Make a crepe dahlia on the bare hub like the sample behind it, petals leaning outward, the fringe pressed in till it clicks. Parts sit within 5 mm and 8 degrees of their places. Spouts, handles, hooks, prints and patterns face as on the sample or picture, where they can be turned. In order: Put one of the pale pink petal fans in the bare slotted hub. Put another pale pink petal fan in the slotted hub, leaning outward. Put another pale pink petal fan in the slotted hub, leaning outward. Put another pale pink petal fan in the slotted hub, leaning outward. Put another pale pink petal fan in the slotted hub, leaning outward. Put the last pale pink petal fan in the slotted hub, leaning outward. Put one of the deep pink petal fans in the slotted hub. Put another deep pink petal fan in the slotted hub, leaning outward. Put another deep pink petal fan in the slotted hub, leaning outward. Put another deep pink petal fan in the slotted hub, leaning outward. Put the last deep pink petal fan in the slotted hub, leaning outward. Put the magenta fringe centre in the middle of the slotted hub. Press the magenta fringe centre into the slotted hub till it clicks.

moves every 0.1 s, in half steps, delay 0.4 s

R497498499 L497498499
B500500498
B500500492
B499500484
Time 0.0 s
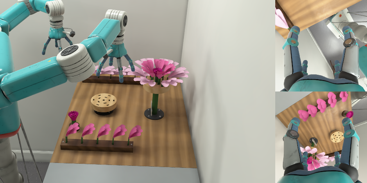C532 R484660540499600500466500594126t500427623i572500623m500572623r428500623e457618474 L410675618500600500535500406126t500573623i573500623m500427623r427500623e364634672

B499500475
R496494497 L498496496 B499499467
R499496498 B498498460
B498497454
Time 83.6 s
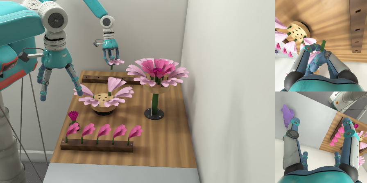C532 R446632461499600500543500590126t500427623i572500623m500572623r428500623e381592434 L473699637506592461485539591000t500477579i509500623m500506596r491500623e418602677

L477488451498608501500e558514463
L478488453499598498500e547516469
L486494473500556500500e528512481
L495498494500518500500
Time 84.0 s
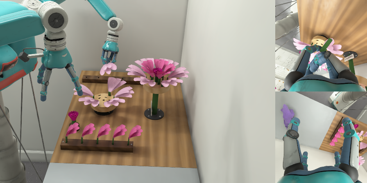C532 R446632461499600500543500590126t500427623i572500623m500572623r428500623e380592434 L467697626476592469556539573000t500477579i505500621m500506596r496500621e429607673

hold
hold
hold
L500498500500500500500
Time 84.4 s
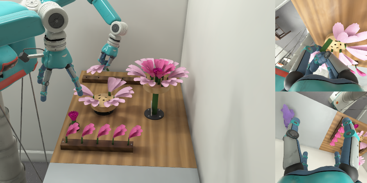C532 R446632461499600500543500590126t500427623i572500623m500572623r428500623e380592434 L465696620465592483583539541000t500477579i505500621m500506596r496500621e435609668

L498498501
L496498502
L495498507
L491500514503500501500
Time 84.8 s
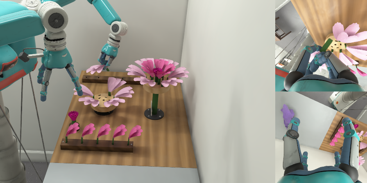C532 R446632461499600500543500590126t500427623i572500623m500572623r428500623e381592434 L465696620465592483583539541000t500477579i505500621m500506596r496500621e435609668

L487502523505498502500
L482504530505496502500
L477508539506496503500
L475510547506498503500
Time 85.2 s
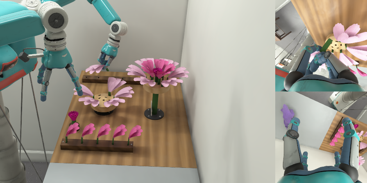C532 R446632461499600500543500590126t500427623i572500623m500572623r428500623e381592434 L463697622464592484582539541000t500477579i505500621m500506596r496500621e435609669

L471510553509496504500
L469514554509496504500
L470518551509496504500
L475524542509496504500
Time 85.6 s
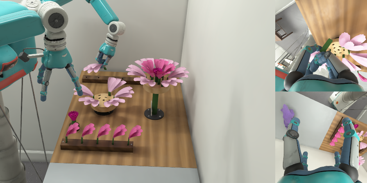C532 R446632461499600500543500590126t500427623i572500623m500572623r428500623e381592434 L459699631463592488580539545000t500477579i505500621m500506596r496500621e431608671

L480532535510496506500
L486540525510496506500
L490548516509496504500
L493556508509496504500
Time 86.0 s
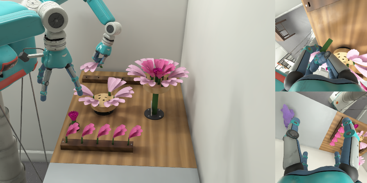C532 R446632461499600500543500590126t500427623i572500623m500572623r428500623e381592434 L453704641459591493577538551000t500477579i505500621m500506596r496500621e428607674

L497560504509496504500
L498560501509496504500
L498556501507496505500e537536472
L498550501507496505500e532534475
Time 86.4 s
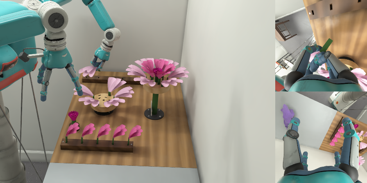C532 R446632461499600500543500590126t500427623i572500623m500572623r428500623e380592434 L451714644456590497574538555000t500477579i505500621m500506596r496500621e432612671

L500538500506496503500
L498528501
L497518499503500501500
L499510498
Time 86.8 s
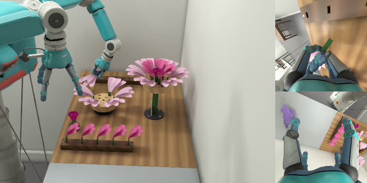C532 R446632461499600500543500590126t500427623i572500623m500572623r428500623e380592434 L451726645452588501571538559000t500477579i505500621m500506596r496500621e440621666

hold
hold
hold
L498500501499498498500
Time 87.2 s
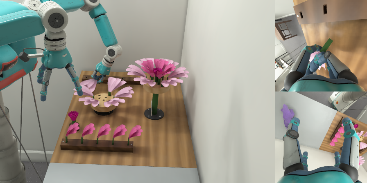C532 R446632461499600500543500590126t500427623i572500623m500572623r428500623e380592434 L451732644451587503570537561000t500477579i505500621m500506596r496500621e442625664

L498506501
L497514504501498497500
L497518504500498496500
L498514501500498496500
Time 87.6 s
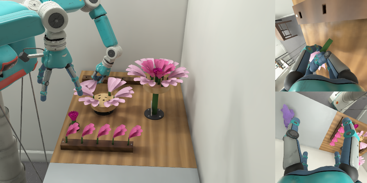C532 R446632461499600500543500590126t500427623i572500623m500572623r428500623e380592434 L451732644452588502570537561000t500477579i505500621m500506596r496500621e442625664

L497510499501498497500
hold
hold
hold
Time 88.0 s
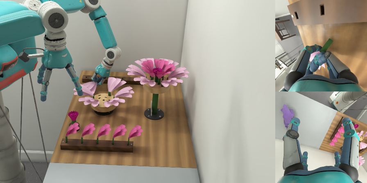C532 R446632461499600500543500590126t500427623i572500623m500572623r428500623e380592434 L451735645454589502570535562000t500477579i505500621m500506596r496500621e442627664

Li509500500r492500500
hold
Li509500501r491500501
Li512500503r488500503
Lr489500503
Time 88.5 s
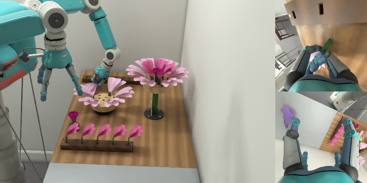C532 R446632461499600500543500590126t500427623i572500623m500572623r428500623e380592434 L451736645454589502570535563000t500477579i506500621m500506596r495500621e442627664

hold
hold
Li502500500r498500500
hold
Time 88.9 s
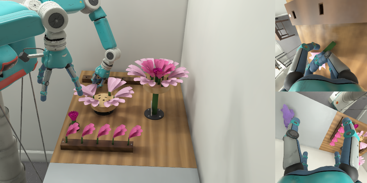C532 R446632461499600500543500590126t500427623i572500623m500572623r428500623e380592434 L451736645454589502570535563000t500477579i518500623m500506596r483500622e442627664

hold
L500492500501498493500
L503486501504494482500
L503482501508490467500
L502480499509486457500
